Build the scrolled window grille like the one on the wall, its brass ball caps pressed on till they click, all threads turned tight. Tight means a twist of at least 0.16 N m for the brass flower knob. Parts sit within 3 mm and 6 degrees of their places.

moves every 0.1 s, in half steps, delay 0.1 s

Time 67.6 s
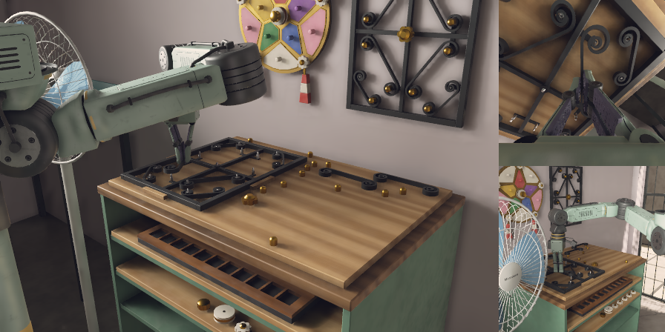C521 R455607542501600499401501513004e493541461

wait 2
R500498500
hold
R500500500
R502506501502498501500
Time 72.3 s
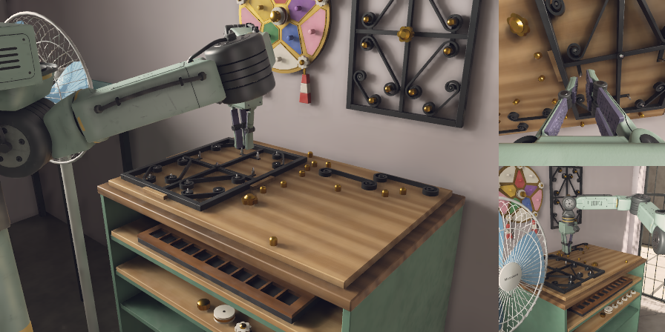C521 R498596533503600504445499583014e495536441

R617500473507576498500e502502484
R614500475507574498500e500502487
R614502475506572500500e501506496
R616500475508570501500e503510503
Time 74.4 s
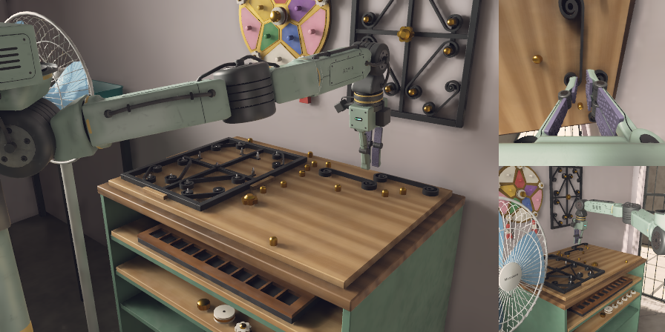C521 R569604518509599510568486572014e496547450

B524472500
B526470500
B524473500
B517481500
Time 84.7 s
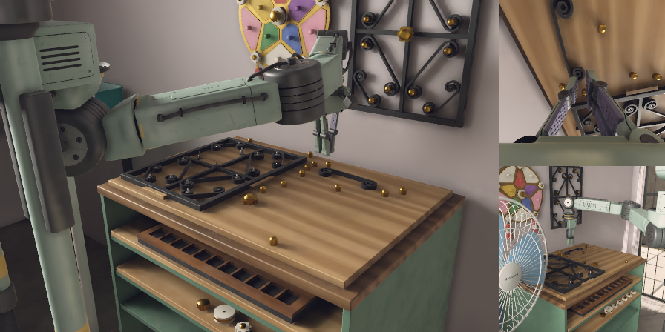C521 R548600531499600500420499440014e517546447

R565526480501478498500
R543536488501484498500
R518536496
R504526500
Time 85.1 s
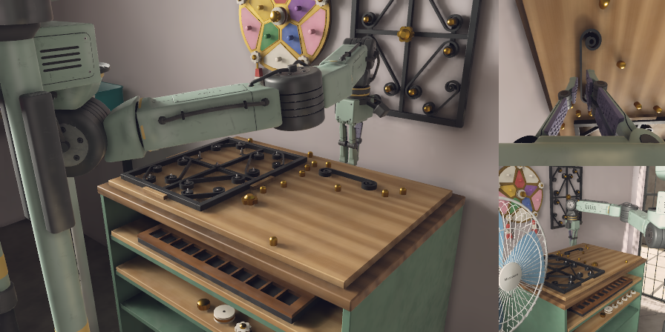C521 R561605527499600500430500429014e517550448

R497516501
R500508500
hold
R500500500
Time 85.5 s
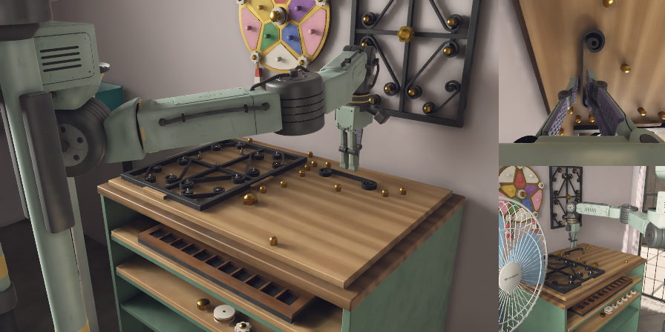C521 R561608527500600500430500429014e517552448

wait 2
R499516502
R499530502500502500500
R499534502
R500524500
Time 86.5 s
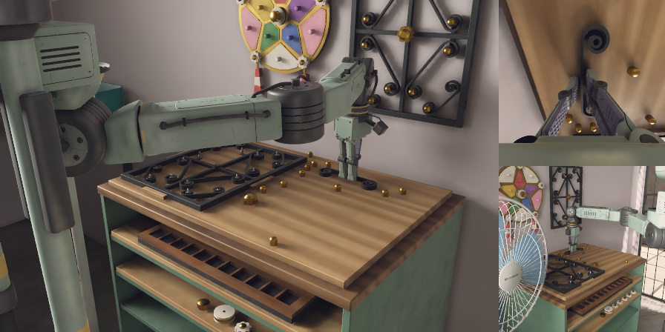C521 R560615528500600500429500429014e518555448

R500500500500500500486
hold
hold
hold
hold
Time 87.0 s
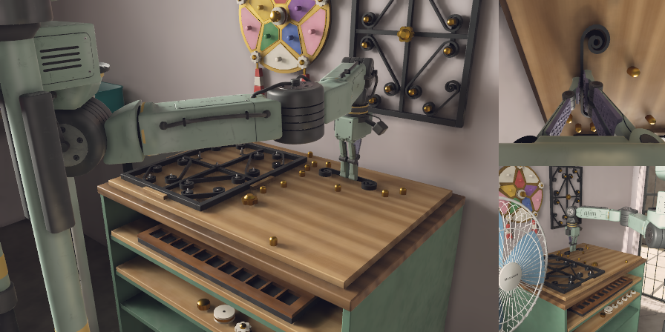C521 R560615528500600500429500429004e518555448

hold
hold
hold
R500492500
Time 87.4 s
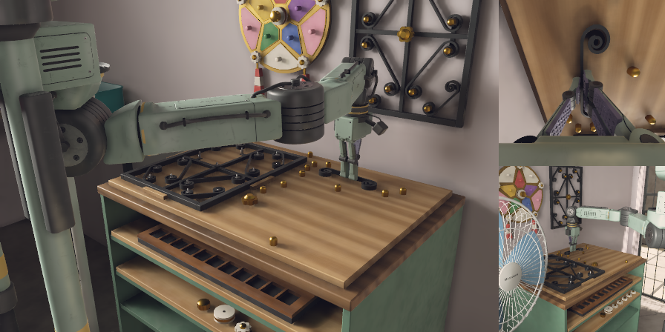C521 R560615528500600500429500429004e518555448

R500478500
R495458502500506500500e499472504
R485440507500518500500e497462503
R461438519500532500500e496464505
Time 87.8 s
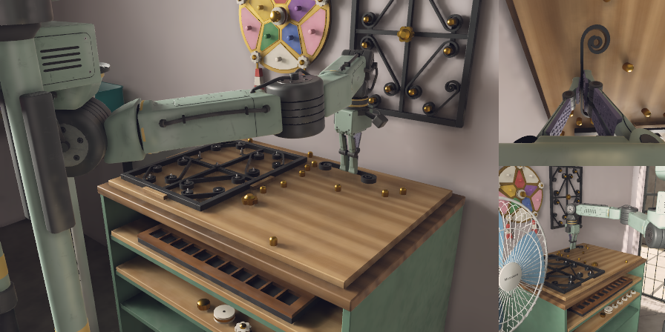C521 R560609528500600500427500432004e517553448

R429446535500548500500e496472509
R408464546499562502500e494476511
R395480552499574502500e494482521
R395492552499580502500e493486525
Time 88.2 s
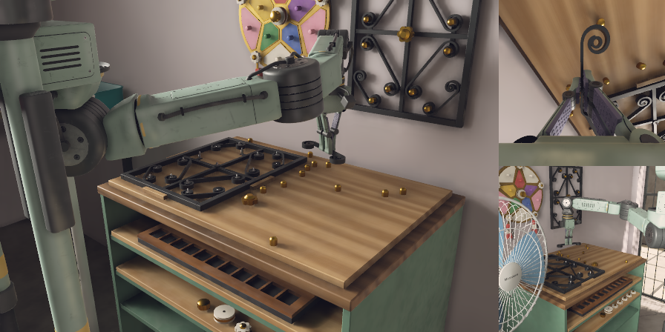C521 R547600534500600500410500457004e517546449

R397498551500582500500e492488527
R403500549500582500500e491488531
R406500546499582502500e488488536
R403500547501582503500e487488540
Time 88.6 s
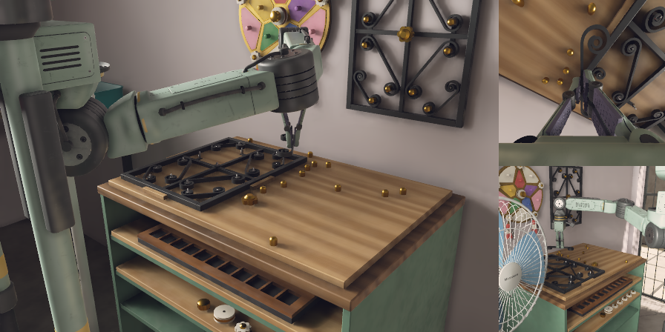C521 R526599545501600500401501514004e515543455

R405498548502582501500e484484541
R400498550500582500500e481488551
R398498549499580502500e476486557
R395502552501578503500e473488560
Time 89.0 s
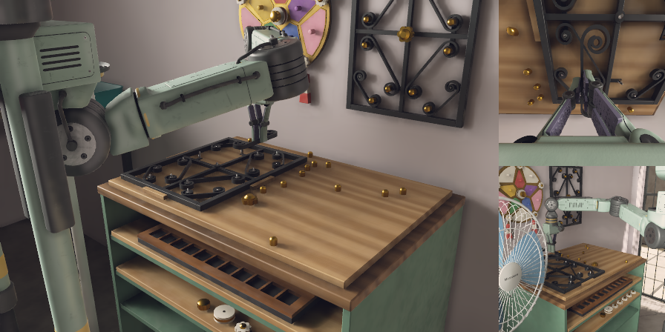C521 R502599556500600500431501572004e512540465

R400502550502568501500e471490560
R411508543500554500500e471494555
R430522533500540500500e477504543
R455532522502526501500e487512529
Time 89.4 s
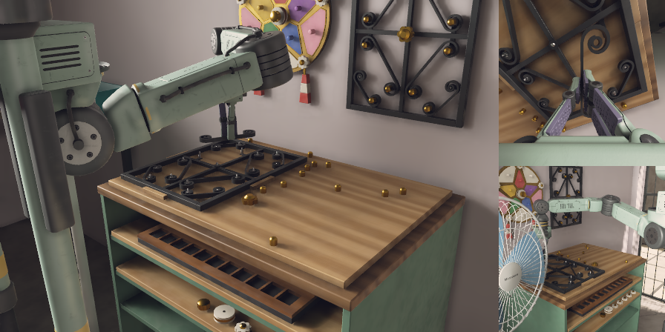C521 R483600566500600499469501595004e505538477

R481534510502514501500e498516512
R497526501e501510503
R500516500
R500508500
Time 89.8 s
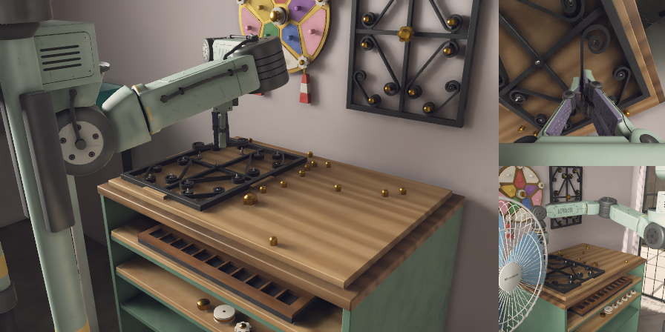C521 R479607568500600500478500598004e504541481

R500504500
hold
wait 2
R501500498
R501506498
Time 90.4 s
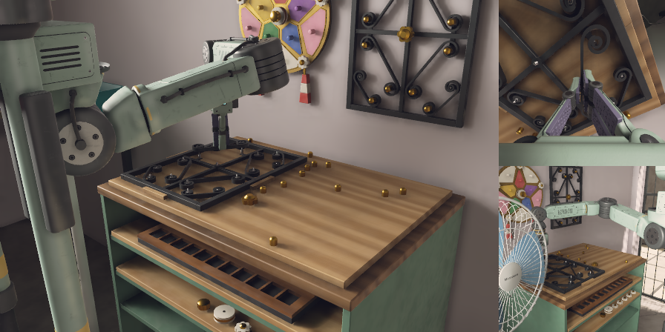C521 R479608568500600500478500597004e504541481

R503510499500498500500
R503510499
R500508500
R500510500
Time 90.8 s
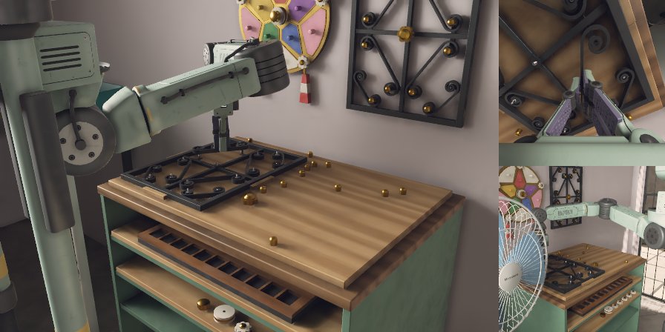C521 R479609567500600500477500597004e504542481

R500510500
R500510500
R500510500
R500512500
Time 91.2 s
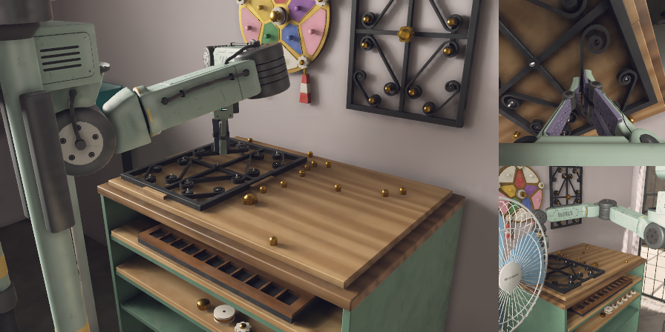C521 R479611567500600500477500597004e504543481

R500516500
R500516500
R498514499
hold
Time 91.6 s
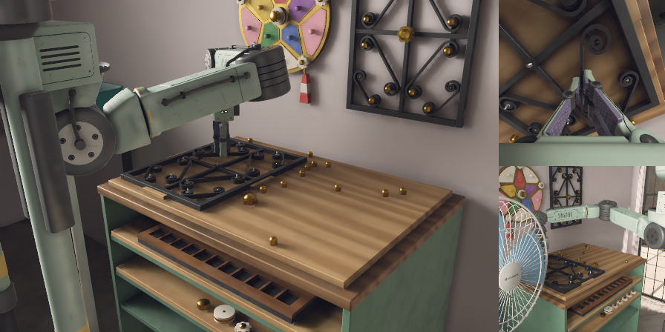C521 R479613568499600501477499597004e505545481

hold
R500498500
R500486500
R500472500
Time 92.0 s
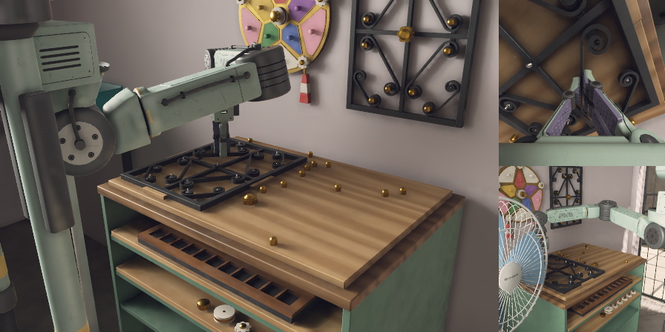C521 R479613568500600501477499597004e505545481

R498466499e496478499
R500474500
R500486500
hold
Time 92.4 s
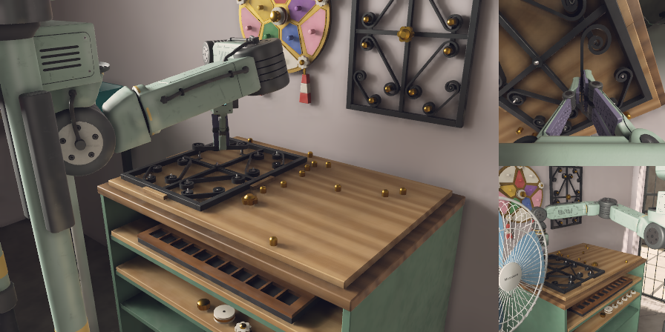C521 R479608567500600500477500597004e504541481

hold
hold
R500502500501500496500
R500506500502502490500
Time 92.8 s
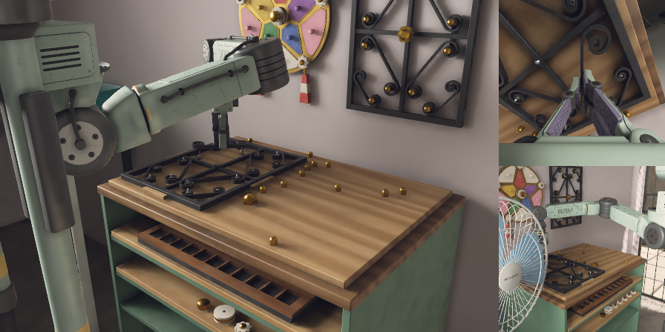C521 R479607568500600500477500597004e504541481

R498508499502502488500
R498508499
R500508500
R500510500
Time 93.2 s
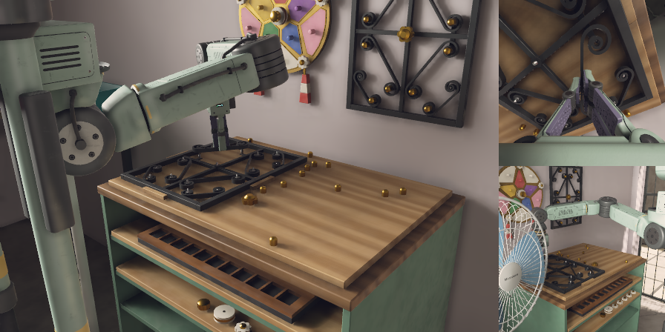C521 R479609567506600501478500597004e503540481

R500510500
R500510500
R500508500
R500510500
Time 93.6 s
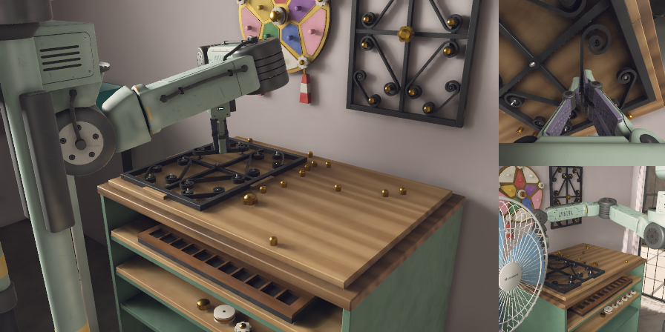C521 R479611567506600501478500597004e504541481

R500508500
R500512500
R500514500
R500516500
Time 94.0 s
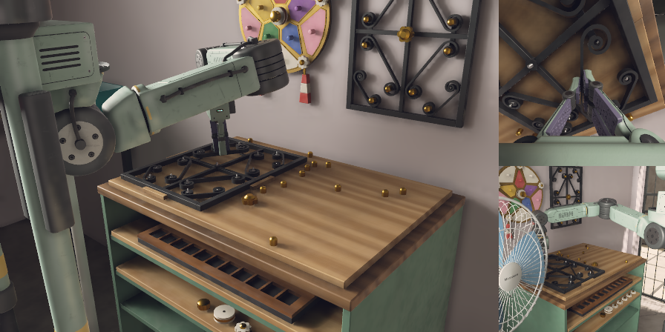C521 R478612567507600502478500598004e504542481

R500514500
hold
hold
hold
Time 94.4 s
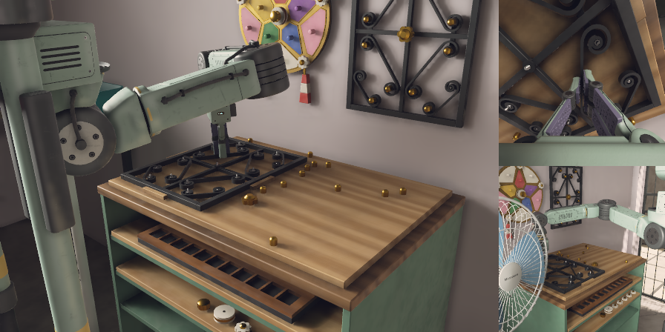C521 R478614568505600501478500597004e504543482

R501504498500500500500
R503506499499500504500
R502506501498500506500
R502506501498500506500e500502500
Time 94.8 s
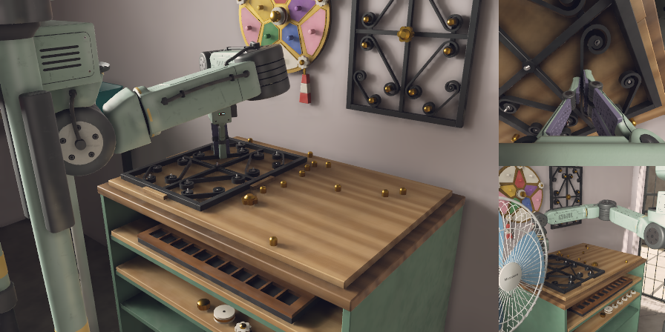C521 R479614568503600501478500597004e504544481

R502506501497500507500
hold
hold
R501504498499500502518
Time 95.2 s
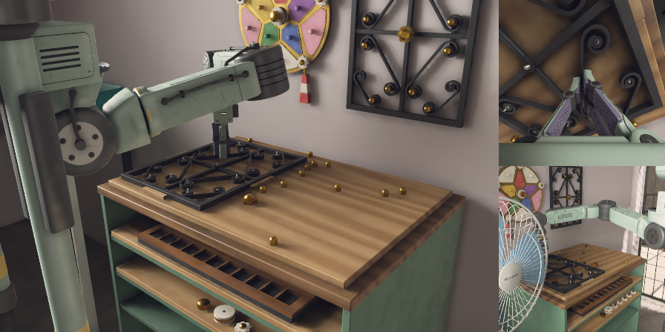C521 R479614568501600500478500597004e504544482

R501500498
R500486500
R502466501
R511450493
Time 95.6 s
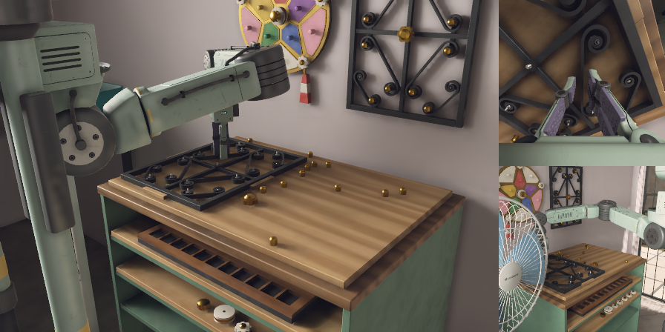C521 R479613567500600500478500597024e504544481

R525440484
R555444467e517468455
R580456451e524474441
R600476439500500500500e530486426
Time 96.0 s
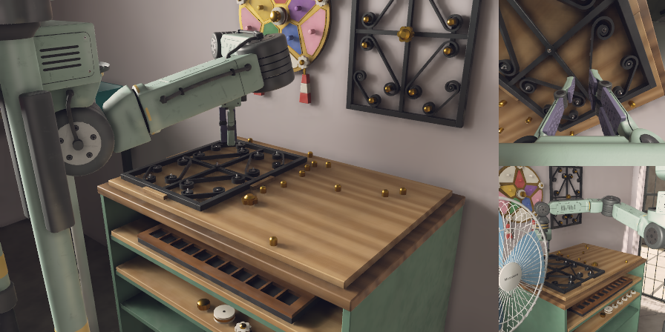C521 R487601563500600500478500597024e506539476

R608490436e530500426
R610498435e526502426
R608500436e522504431
R608502434e518504436
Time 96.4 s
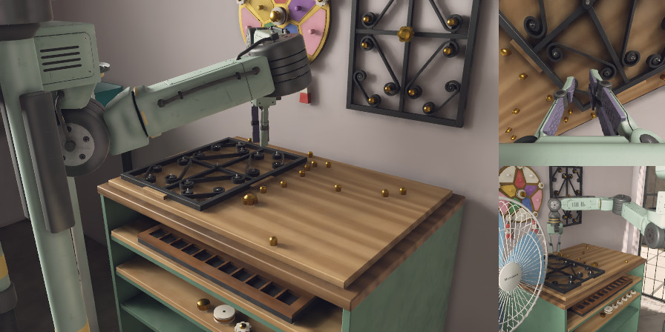C521 R509599549500600500477500597024e512538461

R608502434e514506441
R608502434e512510447
R611500433e508508450
R610498435e507508460
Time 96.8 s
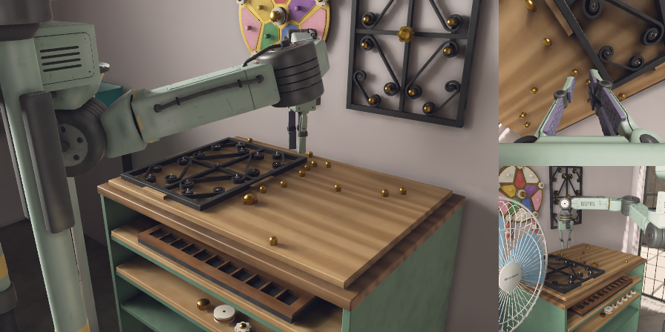C521 R532599536499600500477500597024e515539448

R611500433e504506465
R610500435e502506471
R611502433e503512480
R608500434e504514491
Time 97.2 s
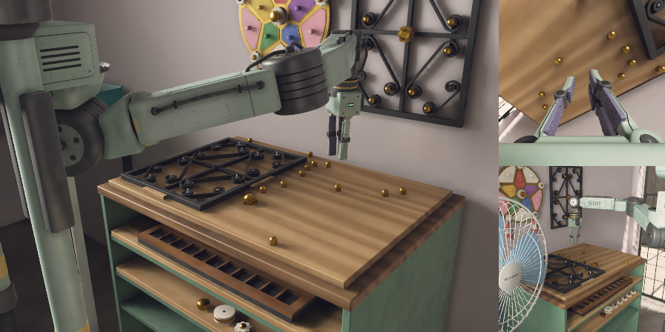C521 R555599522499600500477500597024e517541440

R608500436e500508500
R602502440
R594508443
R569522460
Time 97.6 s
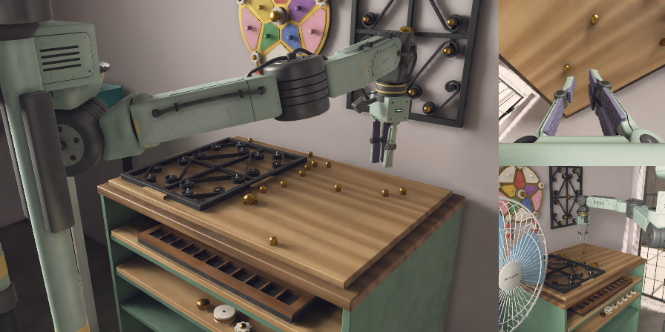C521 R577599508499600500478500597024e517544440

R547532473
R524536488
R507530498
R502520501
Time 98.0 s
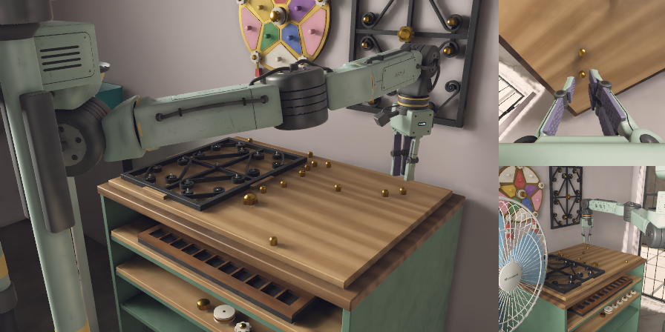C521 R586606503499600500477500597024e518548444

R500512500
hold
hold
R499500502
hold
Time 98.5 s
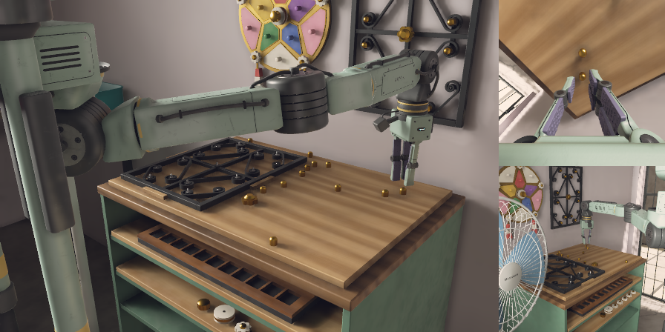C521 R586608503500600500478500597024e518550443

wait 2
R502516501
R501530503e501510503
R501534503e501512503
R501526503e498506499
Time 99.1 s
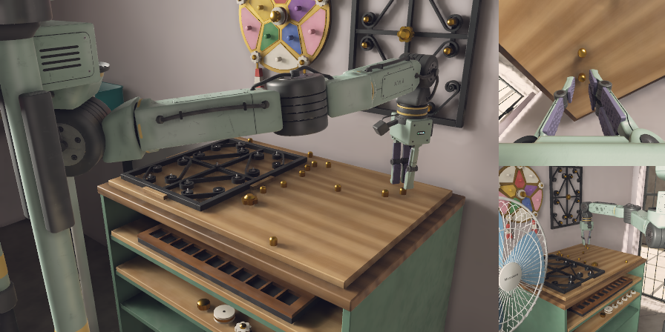C521 R586611503500600500478500597024e518551444

Re500508500
R500504500
hold
hold
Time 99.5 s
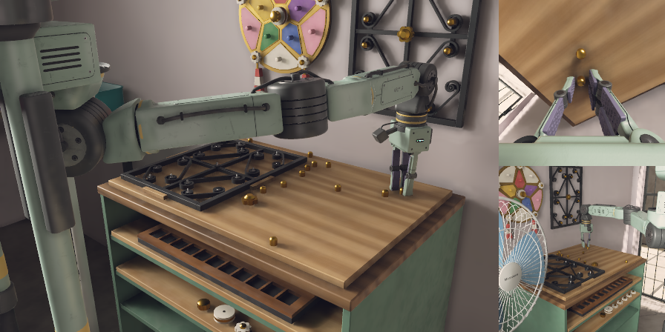C521 R586614504500600500477500597024e518553444

R500500500500500500484
hold
hold
hold
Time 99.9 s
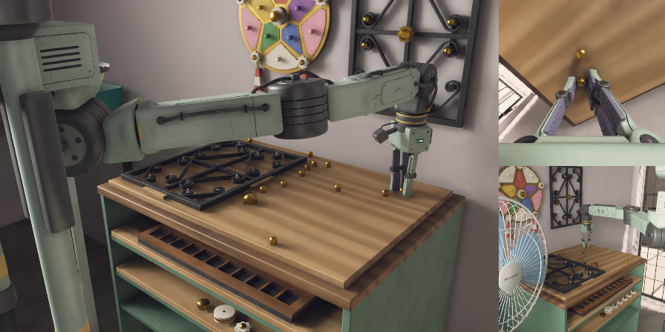C521 R586615504500600500478500597018e518553444

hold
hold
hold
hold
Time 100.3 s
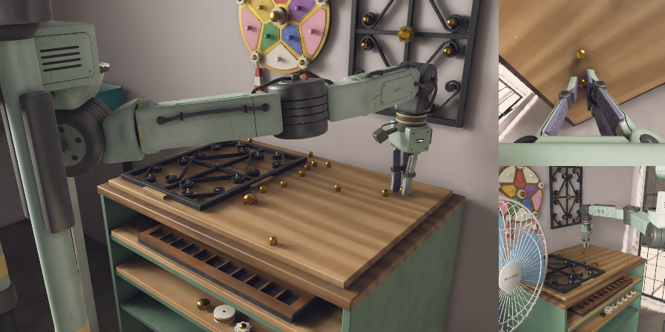C521 R586614504500600500478500597013e518553444

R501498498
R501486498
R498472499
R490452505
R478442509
